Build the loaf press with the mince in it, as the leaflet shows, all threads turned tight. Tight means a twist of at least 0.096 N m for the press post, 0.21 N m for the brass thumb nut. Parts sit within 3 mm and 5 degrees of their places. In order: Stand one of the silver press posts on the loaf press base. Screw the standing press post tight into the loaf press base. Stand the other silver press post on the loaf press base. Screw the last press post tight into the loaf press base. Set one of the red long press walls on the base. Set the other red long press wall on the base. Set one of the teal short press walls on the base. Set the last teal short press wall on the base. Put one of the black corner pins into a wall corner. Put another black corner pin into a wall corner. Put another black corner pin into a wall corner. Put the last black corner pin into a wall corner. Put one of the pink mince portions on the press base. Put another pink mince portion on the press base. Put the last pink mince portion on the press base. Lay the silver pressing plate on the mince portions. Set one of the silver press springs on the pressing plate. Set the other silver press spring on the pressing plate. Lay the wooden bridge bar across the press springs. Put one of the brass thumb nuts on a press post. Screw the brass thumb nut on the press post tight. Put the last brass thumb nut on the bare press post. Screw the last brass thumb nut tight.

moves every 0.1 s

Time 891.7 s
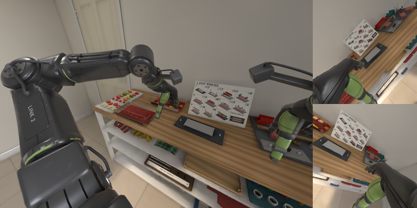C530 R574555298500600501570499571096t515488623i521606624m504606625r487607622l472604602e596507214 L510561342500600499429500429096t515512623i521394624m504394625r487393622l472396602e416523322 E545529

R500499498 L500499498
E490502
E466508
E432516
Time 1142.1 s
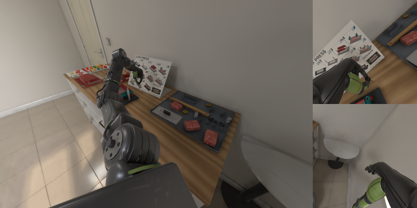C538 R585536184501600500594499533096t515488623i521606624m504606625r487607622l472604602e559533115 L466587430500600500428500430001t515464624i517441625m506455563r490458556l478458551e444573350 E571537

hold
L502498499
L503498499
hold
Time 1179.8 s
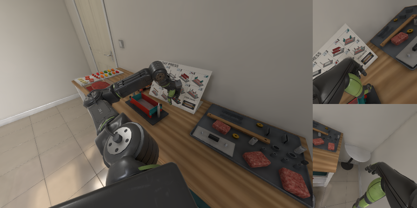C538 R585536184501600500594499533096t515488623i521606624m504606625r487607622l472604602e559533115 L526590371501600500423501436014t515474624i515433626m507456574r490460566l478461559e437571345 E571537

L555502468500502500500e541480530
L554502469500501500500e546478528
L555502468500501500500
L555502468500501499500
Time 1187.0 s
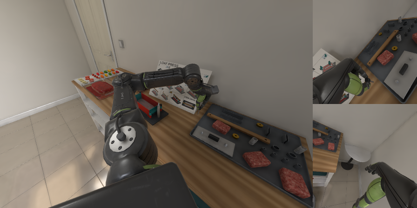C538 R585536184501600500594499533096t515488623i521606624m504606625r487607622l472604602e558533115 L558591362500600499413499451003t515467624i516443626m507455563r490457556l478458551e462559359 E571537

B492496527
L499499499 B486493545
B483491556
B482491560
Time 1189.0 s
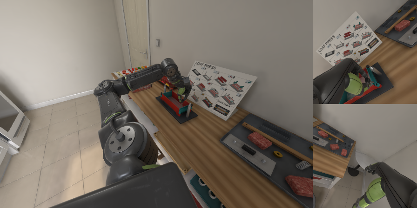C538 R585536184501600500594499533096t515488623i521606624m504606625r487607622l472604602e559533115 L536590376500600499412500452003t515467624i516443626m507455563r490457556l478458551e445564351 E571537

L496517502
hold
Lt504484495
hold
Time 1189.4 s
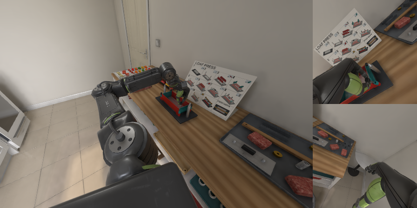C538 R585536184501600500594499533096t515488623i521606624m504606625r487607622l472604602e559533115 L535593376500600499412500452003t516467624i516443626m507455563r490457556l478458551e442565350 E571537

hold
hold
L502499500
hold
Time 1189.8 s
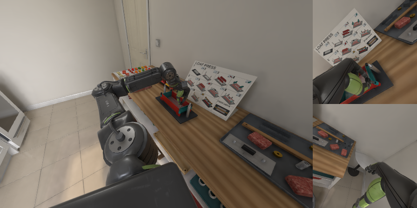C538 R585536184501600500594499533096t515488623i521606624m504606625r487607622l472604602e559533115 L536593376500600499412500452003t517467624i516443626m507455563r490457556l478458551e443565350 E571537

L502499499
hold
Lt501483495
hold
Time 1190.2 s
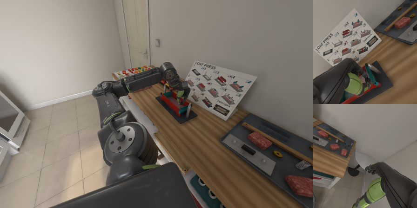C538 R585536184501600500594499533096t515488623i521606624m504606625r487607622l472604602e559533115 L536593376500600499412500452003t516467624i516443626m507455563r490457556l478458551e443565350 E571537

L500501500
L501503501501500501500
L501504501
L501505501501501500500
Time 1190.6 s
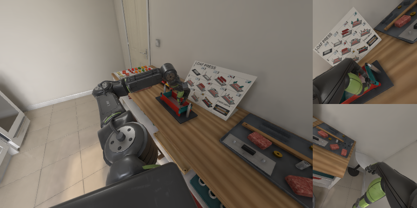C538 R585536184501600500594499533096t515488623i521606624m504606625r487607622l472604602e559533115 L536594377499600500412499452003t516467624i516443626m507455563r490457556l478458551e443565350 E571537

L501505501
L501505501501500500500
L501505500
L500505499
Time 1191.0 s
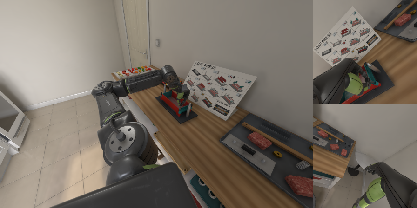C538 R585536184501600500594499533096t515488623i521606624m504606625r487607622l472604602e559533115 L536597377500600502412501453003t516467624i516444626m507455563r490457556l478458551e443565350 E571537

L500499500
hold
hold
hold
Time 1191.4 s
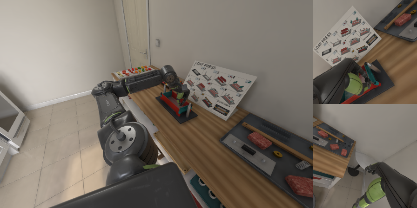C538 R585536184501600500594499533096t515488623i521606624m504606625r487607622l472604602e559533115 L536596377499600501412500453003t517467624i516444626m507455563r490457556l478458551e442565350 E571537

hold
hold
L502499499t500483494i503517493
L502499500
hold
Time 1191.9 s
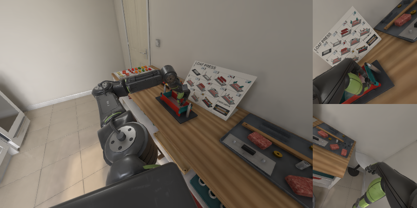C538 R585536184501600500594499533096t515488623i521606624m504606625r487607622l472604602e559533115 L537596377500600501412500453003t516467624i516444626m507455563r490457556l478458551e443565350 E571537

L500499501
L499499500
L498499499
L499500498
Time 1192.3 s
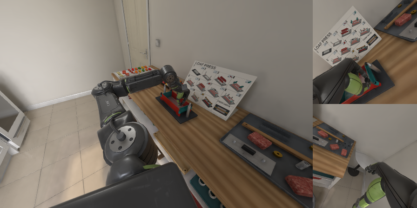C538 R585536184501600500594499533096t515488623i521606624m504606625r487607622l472604602e559533115 L536596378500600501412500453003t515467624i516444626m507455563r490457556l478458551e442565350 E571537

L500500498
L501499498
L502499498
hold
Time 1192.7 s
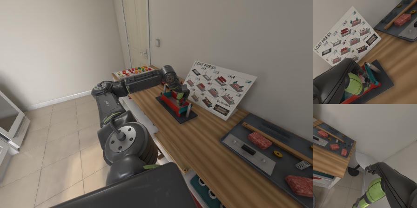C538 R585536184501600500594499533096t515488623i521606624m504606625r487607622l472604602e559533115 L536596377500600501412500453003t515467624i516444626m507455563r490457556l478458551e442565350 E571537

L502500500
L502500501
hold
L500499500
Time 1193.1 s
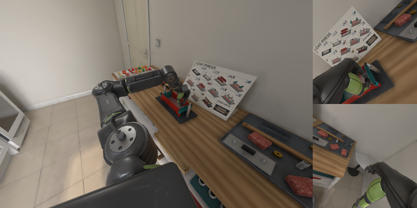C538 R585536184501600500594499533096t515488623i521606624m504606625r487607622l472604602e559533115 L537597377500600501412500453003t515467624i516444626m507455563r490457556l478458551e443565350 E571537

L499499500
hold
Lt503482494
hold
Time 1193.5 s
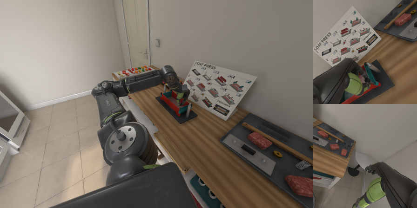C538 R585536184501600500594499533096t515488623i521606624m504606625r487607622l472604602e559533115 L536597377500600501412500453003t515467624i516444626m507455563r490457556l478458551e443565350 E571537

hold
L500500499
L500502500
L500503500
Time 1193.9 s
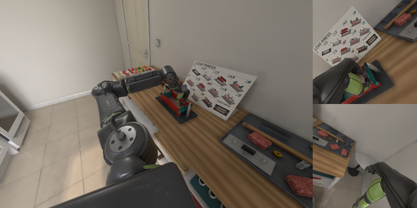C538 R585536184501600500594499533096t515488623i521606624m504606625r487607622l472604602e559533115 L536597377500600501412500453003t516468624i516444626m507455563r490457556l478458551e442565350 E571537

L500503500
L500504499
L500505499
L501505499
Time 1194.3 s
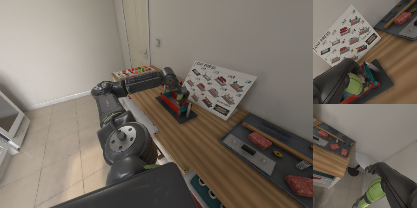C538 R585536184501600500594499533096t515488623i521606624m504606625r487607622l472604602e559533115 L536599377500600501412500453003t516468624i516444626m507455563r490457556l478458551e442565349 E571537

L501505499
L500505499
L500505500
L500505500
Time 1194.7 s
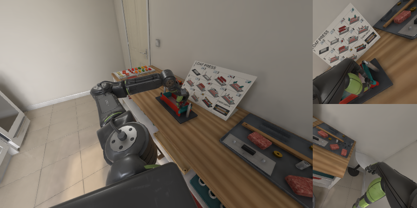C538 R585536184501600500594499533096t515488623i521606624m504606625r487607622l472604602e559533115 L536602377500600501412500453003t516468624i516444626m507455563r490457556l478458551e441565349 E571537

L500505499
L500505499
L501505500
L501505500
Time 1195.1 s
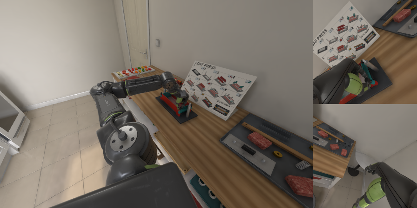C538 R585536184501600500594499533096t515488623i521606624m504606625r487607622l472604602e559533115 L536604377500600501412500453003t516468624i516444626m507455563r490457556l478458551e441565349 E571537

L500505499
L500505499
L500505500
L500503500
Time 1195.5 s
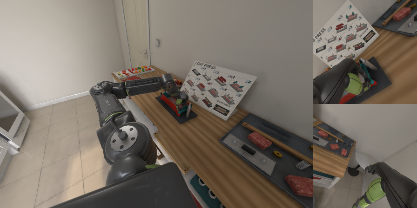C538 R585536184501600500594499533096t515488623i521606624m504606625r487607622l472604602e559533115 L536606377500600501412500453003t516468624i516444626m507455563r490457556l478458551e441564349 E571537

hold
hold
Lt501489497i502510497
Lt500498500i500502500
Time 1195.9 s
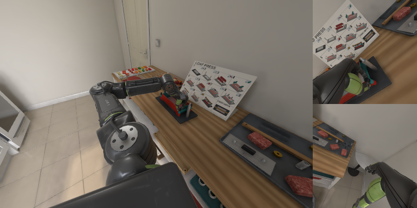C538 R585536184501600500594499533096t515488623i521606624m504606625r487607622l472604602e559533115 L536607377500600501412500452003t516468624i516444626m507455563r490457556l478458551e441564349 E571537

Lt500502500i500498500
Lt500504500i499497500
Lt500505499i499492499m500500502r500501501l500501501
Li499491499m500499504r500501502
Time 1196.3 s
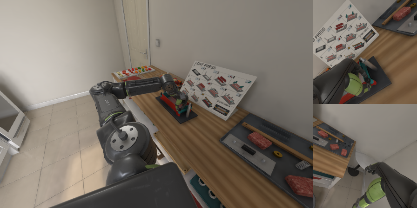C538 R585536184501600500594499533096t515488623i521606624m504606625r487607622l472604602e559533115 L536607377500600501412500452009t515472625i516440626m507455563r490457556l478458551e441564349 E571537

Lt499500500m500501505r500502506l501502505
Lt500498500i500498500m499502507r500501504l501501504
L501494499r500503504l501502504
L501482500m499501505r500502503l501502503
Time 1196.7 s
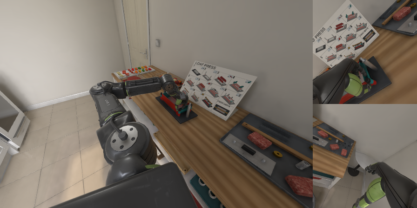C538 R585536184501600500594499533096t515488623i521606624m504606625r487607622l472604602e559533115 L536606377500600501412500452011t515472624i515434625m506457571r490459561l479461555e441564349 E571537

L501471500i500501500m500500502r500501503
L502467499m500500502r500500502l500500502e506501504
L501472499r500500502e507502504
L501484500r500500502
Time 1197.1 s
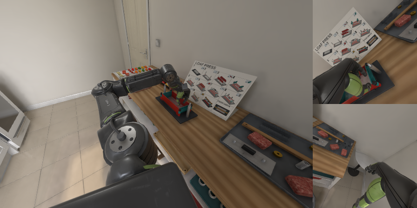C538 R585536184501600500594499533096t515488623i521606624m504606625r487607622l472604602e559533115 L536594377500600502412500453011t515471624i515434625m506457573r490461564l479462558e443565350 E571537

Lr500499501l500499501
Lr500499501
hold
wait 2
Lt500503501i500496501m500500503
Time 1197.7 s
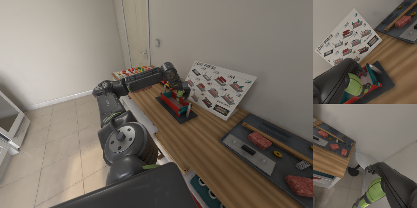C538 R585536184501600500594499533096t515488623i521606624m504606625r487607622l472604602e559533115 L536593377500600501412500453011t515471624i515434625m506457574r490460566l479461559e443565350 E571537

Lt499513502i500487502m499499516
Lt499528502i502472502m498482539
Lt500534499i505469499m498449547
Lt501528496i505477497m500444533
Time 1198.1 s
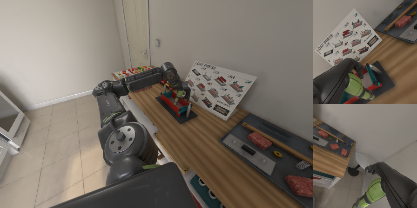C538 R585536184501600500594499533096t515488623i521606624m504606625r487607622l472604602e559533115 L536593377500600501412500453072t515502626i519403627m504426622r490460566l479461559e443565350 E571537

Li506487497m502456512
Lm502479500
Li503497499
hold
